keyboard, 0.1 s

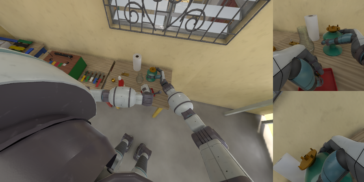R 159 750 596, -82 26 52, 54 1 84, 99, tips 21 -9 153, 30 112 155, 5 109 154. L 119 779 389, 37 91 18, 46 -1 -89, 4, tips 21 -46 153, 34 -71 154, 9 -71 155. Base. Camera 834, 0 89 45, 100 0 0

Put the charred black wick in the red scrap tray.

R> x15 L> d1 f2 w1 x4
